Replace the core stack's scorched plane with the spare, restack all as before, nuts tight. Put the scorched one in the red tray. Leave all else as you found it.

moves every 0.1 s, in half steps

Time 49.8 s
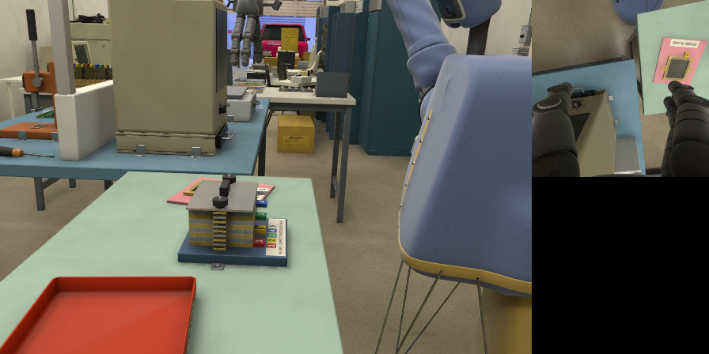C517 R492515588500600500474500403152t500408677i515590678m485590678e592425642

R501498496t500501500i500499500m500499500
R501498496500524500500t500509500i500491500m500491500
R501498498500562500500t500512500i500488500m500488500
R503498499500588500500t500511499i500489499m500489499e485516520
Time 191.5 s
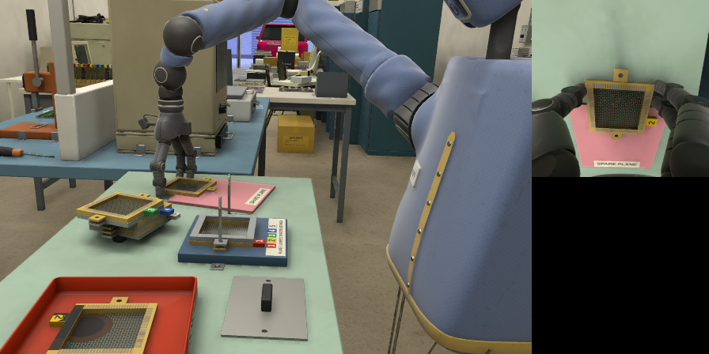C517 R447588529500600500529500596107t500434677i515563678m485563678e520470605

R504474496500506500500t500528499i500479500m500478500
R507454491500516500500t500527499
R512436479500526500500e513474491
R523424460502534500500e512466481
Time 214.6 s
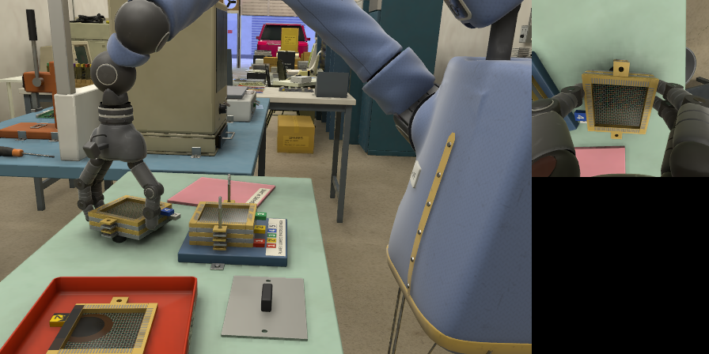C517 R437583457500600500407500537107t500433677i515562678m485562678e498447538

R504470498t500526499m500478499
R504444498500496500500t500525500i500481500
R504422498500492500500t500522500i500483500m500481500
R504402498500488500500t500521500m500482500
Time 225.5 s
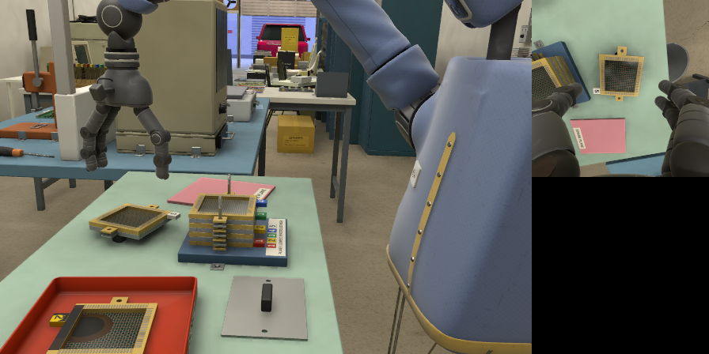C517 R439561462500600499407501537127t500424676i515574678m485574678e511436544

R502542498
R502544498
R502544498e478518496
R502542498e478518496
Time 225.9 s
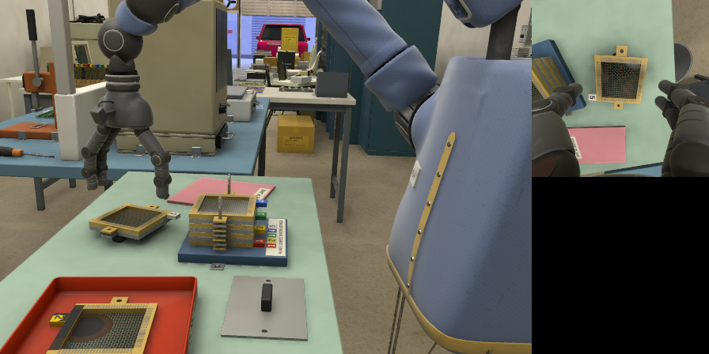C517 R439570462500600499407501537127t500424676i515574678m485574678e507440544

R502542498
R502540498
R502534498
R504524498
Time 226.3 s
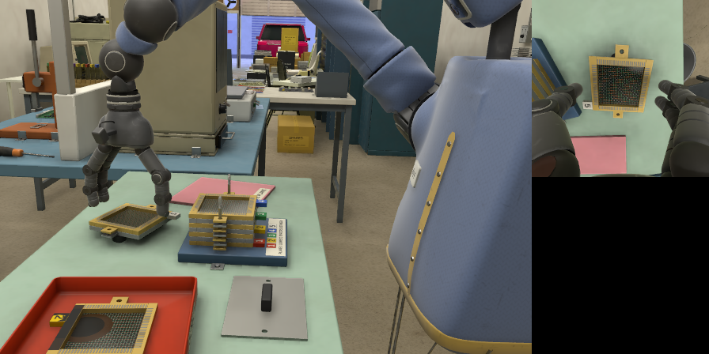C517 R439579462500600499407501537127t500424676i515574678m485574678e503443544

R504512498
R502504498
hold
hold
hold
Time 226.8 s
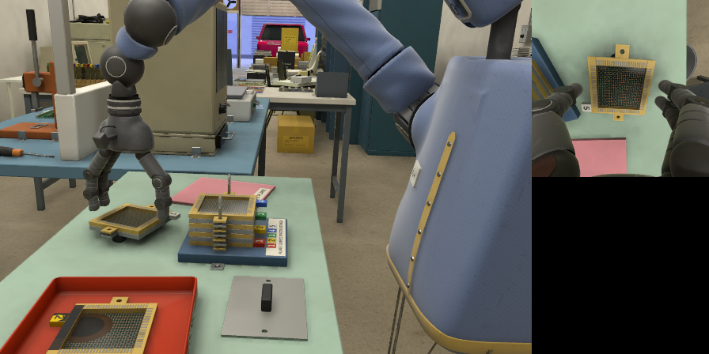C517 R439580462500600499407501537127t500424676i515574678m485574678e502445544

R502512500502500500500
R502528500
R500534500
R500528500
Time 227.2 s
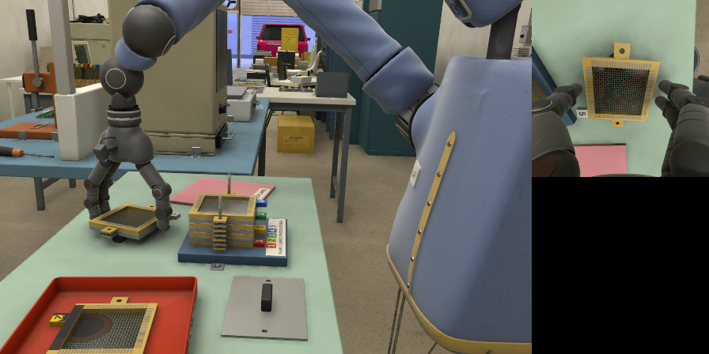C517 R439586463501600500407501537127t500424676i515574678m485574678e499447543

R502514498
hold
hold
Rt500504500i500497500m500497500
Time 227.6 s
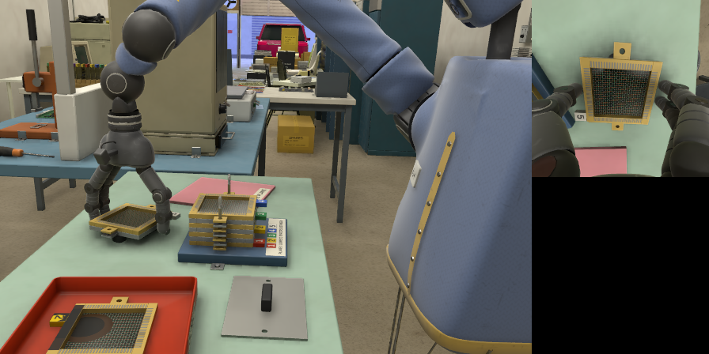C517 R439587462500600500407500537127t500424676i515574678m485574678e498448543

Rt500512500i500489500m500489500
Rm500489500
Rt500509500i500490500m500490500
Rt500501501i500498500m500498500
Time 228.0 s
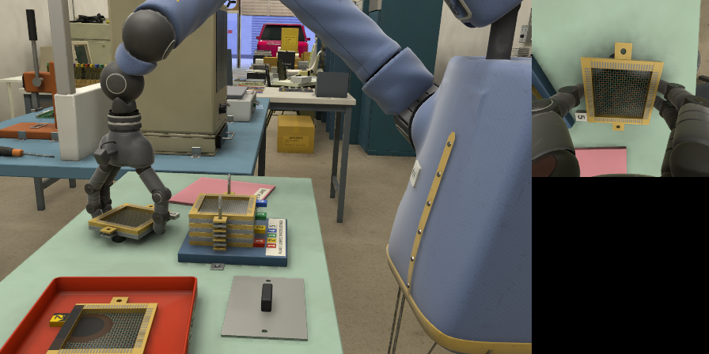C517 R439587462500600500407500537110t500433676i515565678m485565678e498448543

Rt500514502i500489501m500489501
Rt500528500i500479501m500479501
Rt500531499i500477500m500477500
Rt500534497i500472499m500472499
Rt500535496
hold
Rt500534497
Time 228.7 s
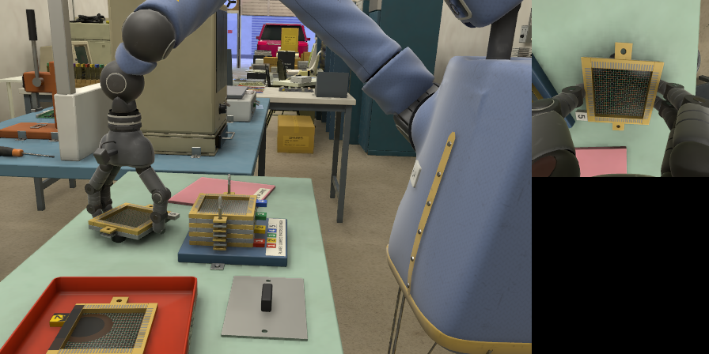C517 R439587462500600500407500537106t500435677i515564678m485564678e498448543

hold
hold
R502488498
R502472498
R502444498500496500500
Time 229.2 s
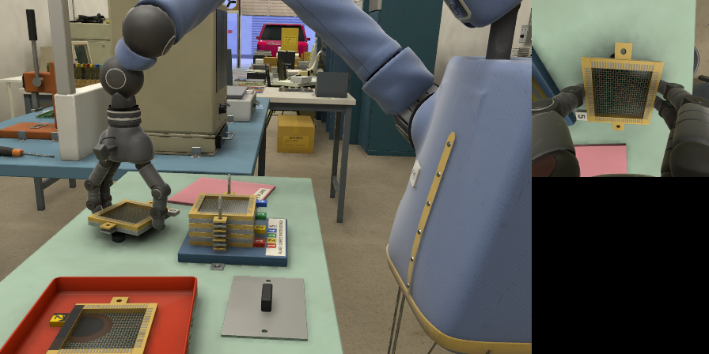C517 R439584462500600500407501537106t500435677i515564678m485564678e499447543

R502420498500492500500
R504394498500488500500e551450492
R508384497502486500500e557446487
R521396492502484500500e553452491
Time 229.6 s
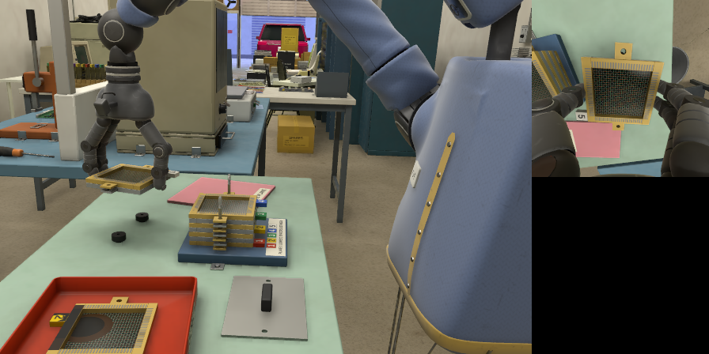C517 R439565462500600500404500529106t500435677i515564678m485564678e510437543

R541424488500486500500e544464500
R573460482500486500500
R602484473500486500500
R620496468502484500500
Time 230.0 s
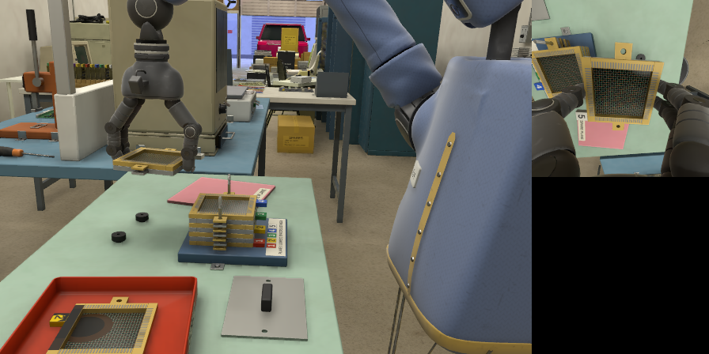C517 R456556458499600500402500518106t500435677i515564678m485564678e519430545

R626498467502484498500
R622498468500484498500e529484514
R614500470500486498500e527486512
R588504476500488498500e515494509
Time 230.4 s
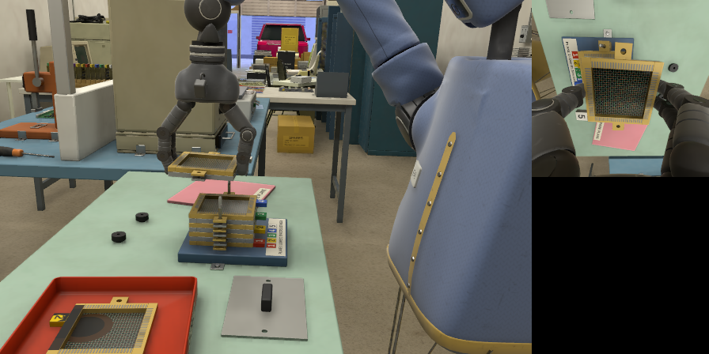C517 R480556453499600500400499507106t500435677i515564678m485564678e526426547

R561512483500492498500e501502506
R531516489e490506503
R515516493500498498500e488508503
R506510496e488508503
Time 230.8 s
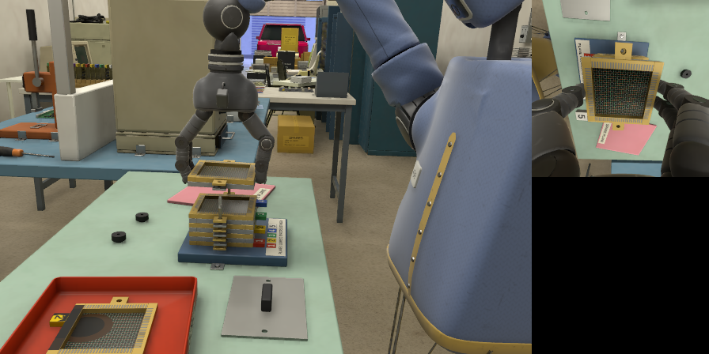C517 R486559451500600500400500504106t500435677i515564678m485564678e526426547

R504504498e492506505
Re496502504
hold
hold
R502506498
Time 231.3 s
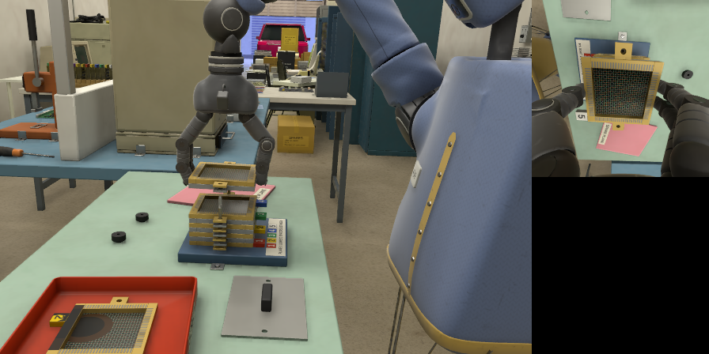C517 R486559451500600500400500504106t500435677i515564678m485564678e525427547

R502514496498500498500
R502518496
R500514498500500500500
R502508498
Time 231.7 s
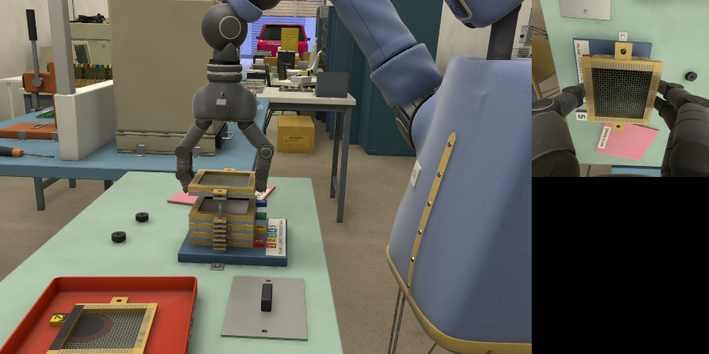C517 R486563451501600499400501504106t500435677i515564678m485564678e523429547

hold
hold
hold
R502506498
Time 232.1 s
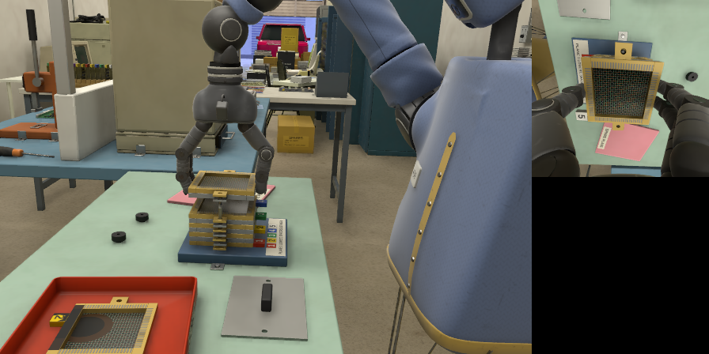C517 R486564451501600500400501504106t500435677i515564678m485564678e522429547

R502516498
R502526498
R502528498e484510495
R502522498
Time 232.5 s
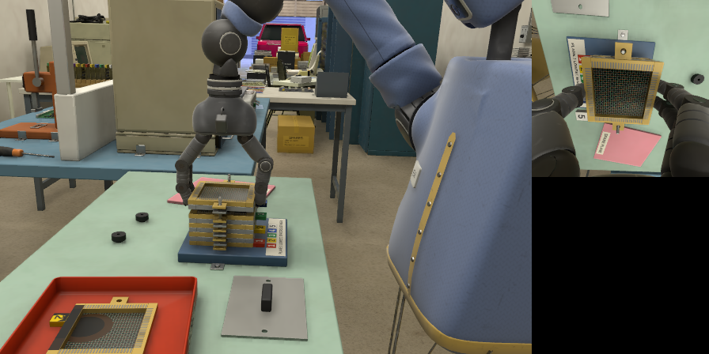C517 R486570451501600500400501504106t500435677i515564678m485564678e519430546

R504514498
hold
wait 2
R502500498t500526499i500479500m500479500
Rt500509500i500493500m500493500
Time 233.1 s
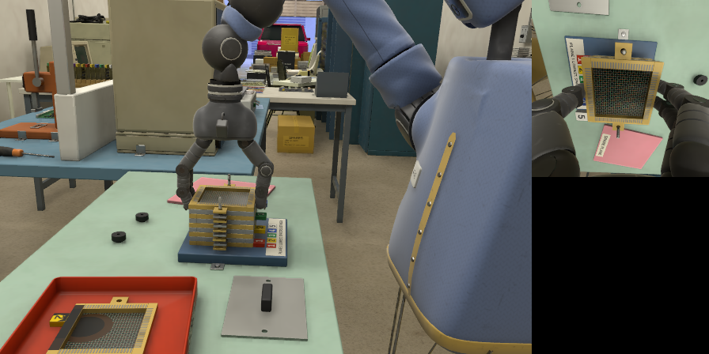C517 R486571451501600500400501504107t500435677i515564678m485564678e518431545

Rt500499500i500501500m500501500
Rt500498500i500502500m500502500
Rt500497500i500503500m500503500
Rt500497500i500504500m500504500
Rt500490500i500509500m500509500
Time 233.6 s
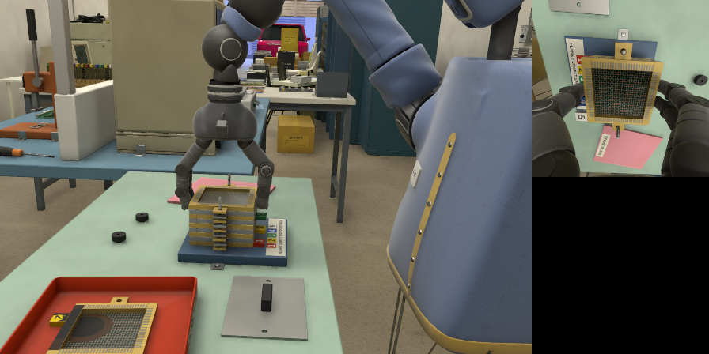C517 R486571451501600500400501504114t500431677i515568678m485568678e518431545

Rt500492500i500506500m500506500
Rt500496500i500504500m500504500
hold
hold
hold
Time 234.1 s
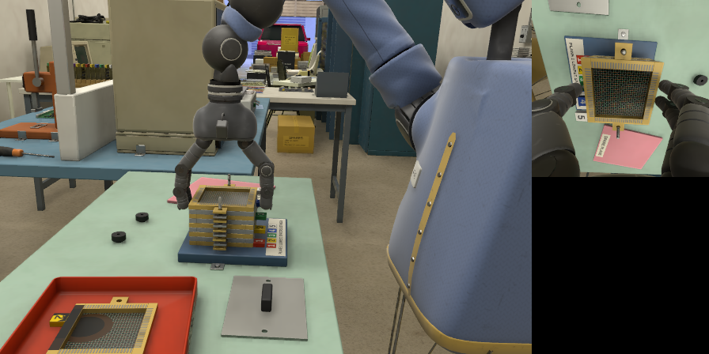C517 R486571451501600500400501504127t500424677i515574679m485574679e518431545

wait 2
R502484498
R502468498500500502500t500505500i500497500m500497500
R502454500t500513500i500489500m500489500
R504448500
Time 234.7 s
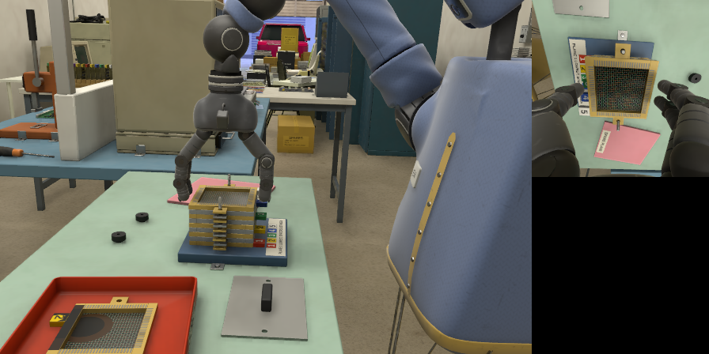C517 R486566451500600499400500504118t500430677i515570679m485570679e521429547

R504448496t500508500i500489500m500489500e529482508
R503452492t500504500i500489500m500489500e526482500
R507462483t500504500i500489500m500489500e517486492
R510472475t500505500i500489500m500489500e507492487
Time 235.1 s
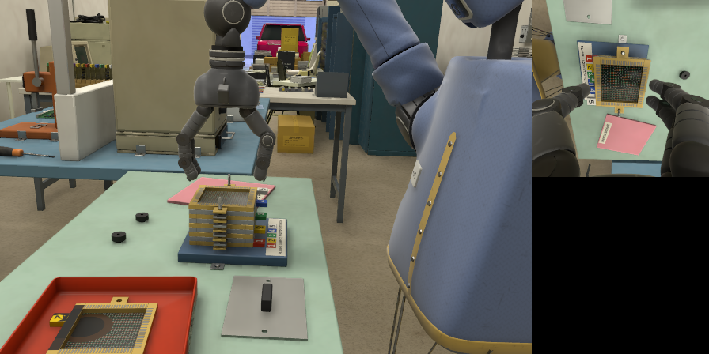C517 R487556450500600499400500504095t500438677i515556678m485556678e527425547

R515484465t500508500i500489500m500489500e498496478
R516492456t500509500i500488500m500488500e493498470
R520498450t500509500i500488500m500488500e489498465
R520500448t500510500i500488500m500488500e487500465
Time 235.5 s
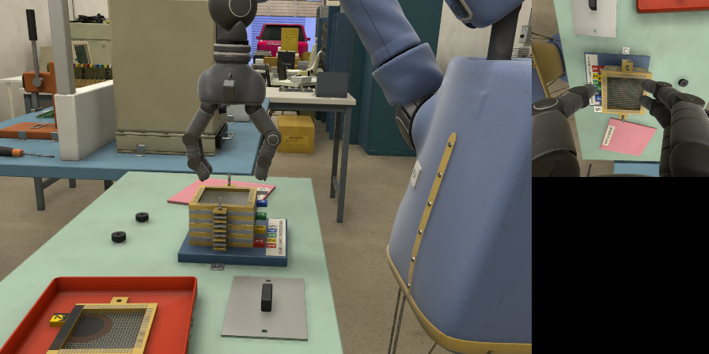C517 R490555442500600500400500504072t500448677i515542679m485542678e527424541

R520500450t500511500i500487500m500487500e485500465
R520502450t500512500i500493500m500489500e485502465
R520500450t500512500i500494500m500494500e487502465
R520502450t500512500i500496500m500497500e489502463
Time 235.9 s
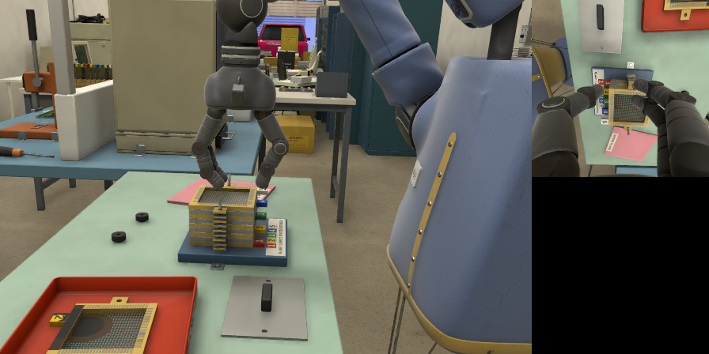C517 R494555431500600500400500504046t500462677i515531679m485529679e524424532

R520500450t500503499i500494499m500496499
R522500448t500511497i500488497m500489497
R522500450t500503499i500497499m500497499
R520500450t500511497i500494498m500494498
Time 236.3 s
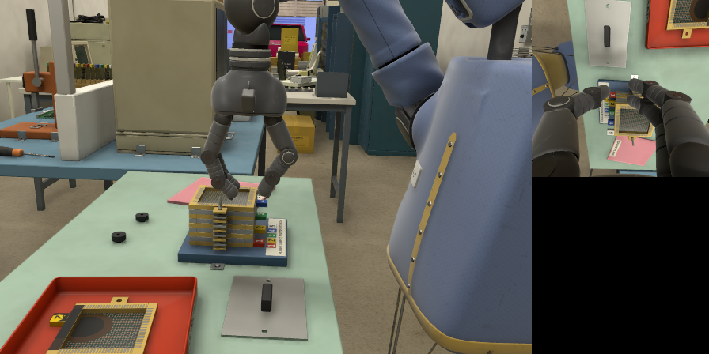C517 R498556421500600500400500504027t500472675i515522677m485522677e523424524

R520500450t500499501i500506501m500506501
R520502450t500498502
R520502450
R520502450t500498501m500502501e496502458
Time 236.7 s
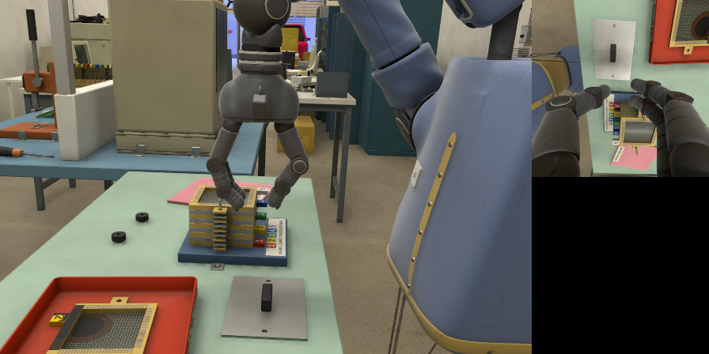C517 R501556411500600500400500504033t500472676i515527678m485527677e521424515

R520500450e498502458
R520502452e495504460
R517508458e489508465
R513518467e487510469
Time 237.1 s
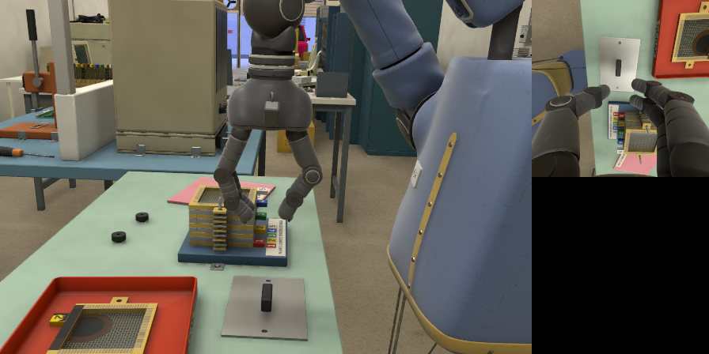C517 R505557402500600500400500504034t500471677i515527678m485528678e521425506

R510526477
R507534485
R503540492
R502544496
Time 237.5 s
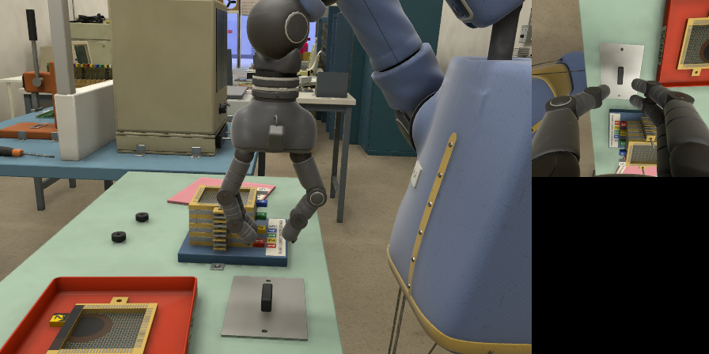C517 R506564398500600500400500504034t500471677i515527678m485527678e517428501

R502546498
R502546500
R502546498
R502544498
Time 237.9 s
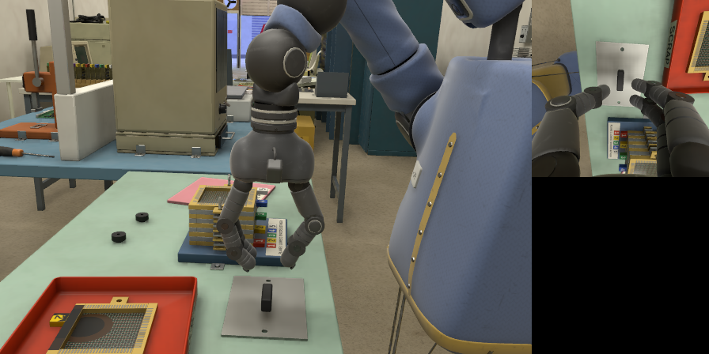C517 R506574398500600500400500504034t500471677i515527678m485527678e512432497

R504536498
R502528500
R502516500e495506492
hold
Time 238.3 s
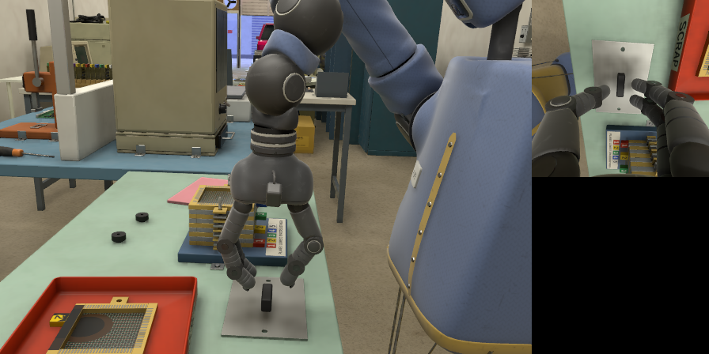C517 R506581398500600500400500504034t500471677i515527678m485527678e509435495

R502500498
hold
hold
hold
R502512498
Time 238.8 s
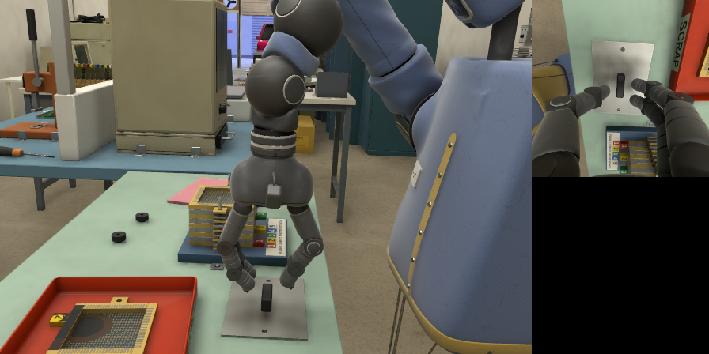C517 R506581398500600500400500504034t500471677i515527678m485527678e509435495

R502524498500502500500
R502530498
R502524498
R502514498
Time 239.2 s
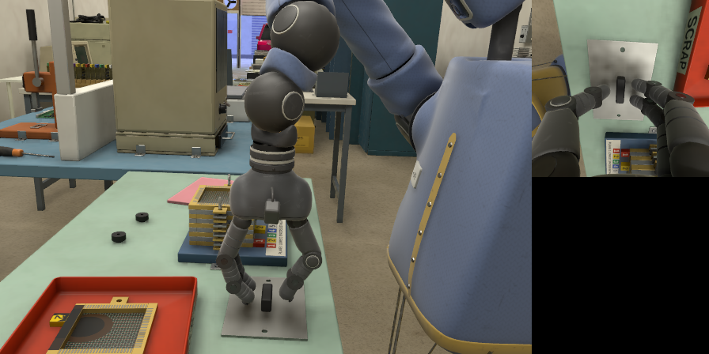C517 R506586398500600500400500505034t500471677i515527678m485527678e506438492

hold
hold
Rt500504500i500497500m500496500
Rt500512500i500489500m500488500
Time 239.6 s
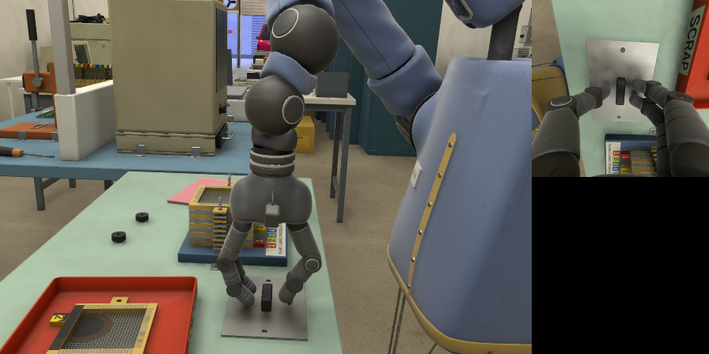C517 R506587398500600500400500505030t500473677i515526678m485525678e506438492

Rt500512500m500488500
Rt500505500i500489500m500494500
Rt500504500i500496500m500495500
Rt500502499i500501500m500498499
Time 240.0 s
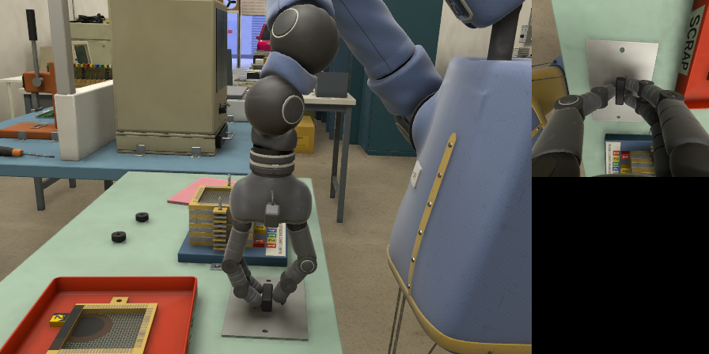C517 R506587398500600499400500505013t500482677i515516678m485517679e506438492

Rt500513495i500494497m500491496
Rt500522490i500485494m500484493
Rt500525487i500481492m500480491
Rt500524488
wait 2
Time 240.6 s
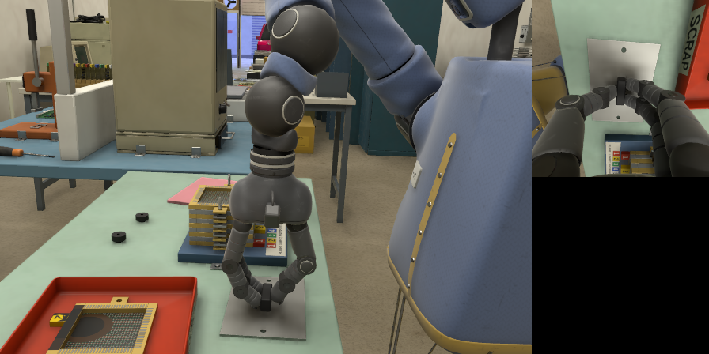C517 R506587398500600499400500505009t500485676i515516677m485516678e506438492

R502490500
R502478500
R502456500
R502434498
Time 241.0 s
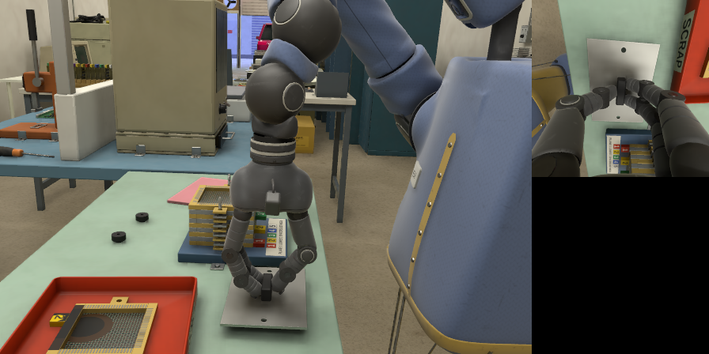C517 R506581398500600499400500505009t500485676i515516677m485516678e508436494

R502410498e541460533
R502396500e549456536
R501396508e548458542
R496412520e540468547
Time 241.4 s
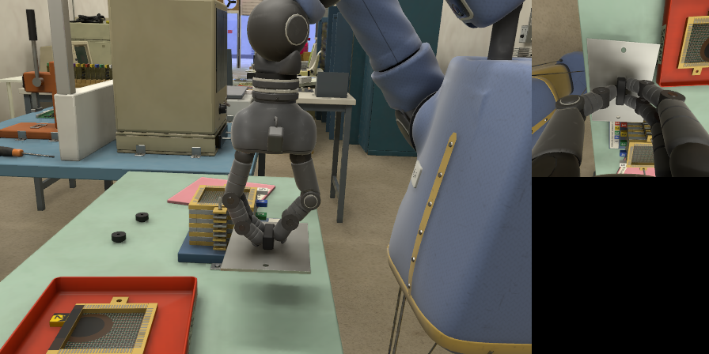C517 R506564399500600499400500505009t500485676i515516677m485516678e517427502

R482442548e525478562
R470470577e513490577
R462486600e510494590
R461492608e512498595
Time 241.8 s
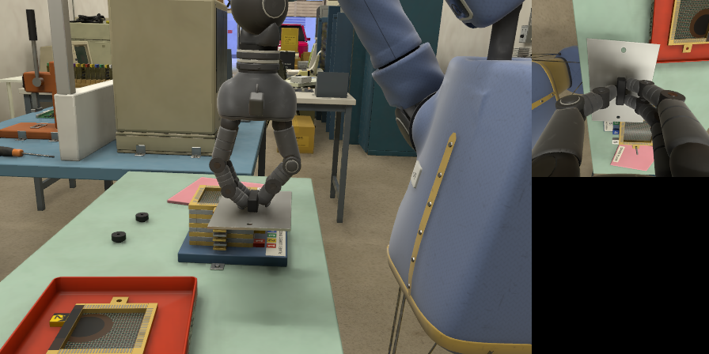C517 R499555417500600499400500505009t500485676i515516677m485516678e522424518

R461492610e514500595
R463492610e518502591
R463492606e519502587
R464494601e521504581
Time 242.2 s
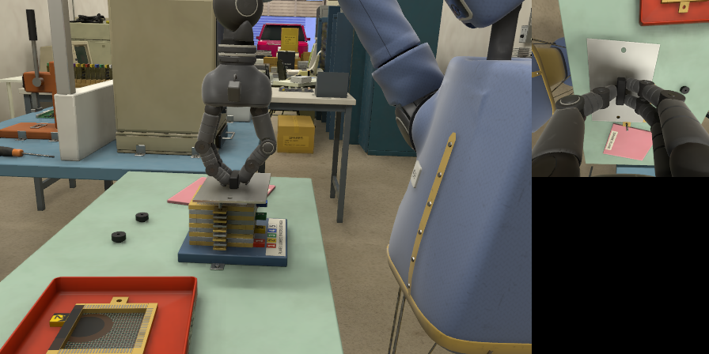C517 R491554439500600499400500505009t500485676i515516677m485516678e525425538

R469496585e518504565
R477500564e512506545
R487506533e504504522
R495510512
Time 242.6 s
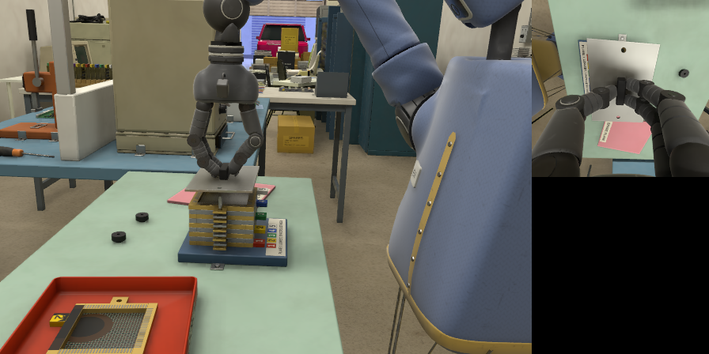C517 R486555451500600499400500505009t500485676i515516677m485516678e528426549

hold
R502502498
hold
hold
hold
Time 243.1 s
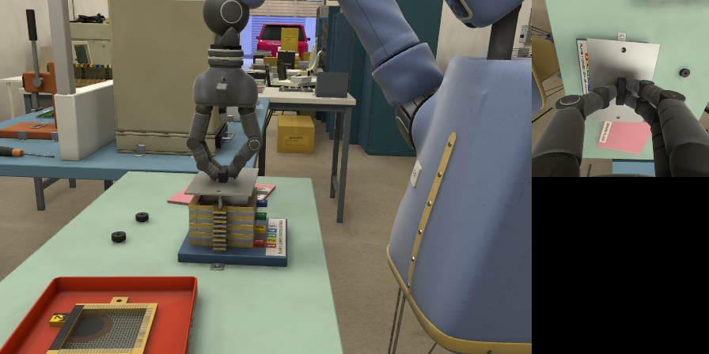C517 R486557452500600499400500505009t500485676i515516677m485516678e527426549

R504502498500496500500
R504508498502494500500
R502512498
R502510496
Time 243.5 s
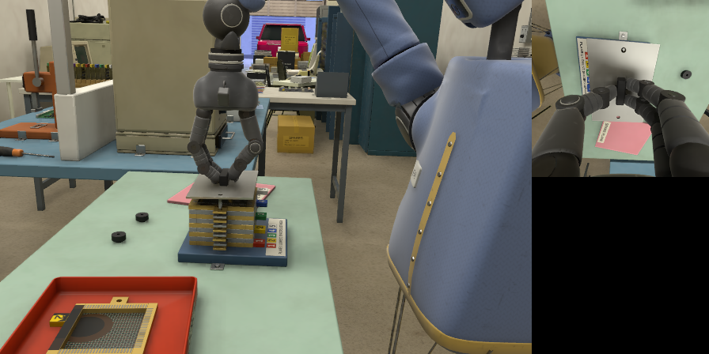C517 R486558452500600500400500502009t500485676i515516677m485516678e526426548

R502504498
Rt500523489i500481492
hold
hold
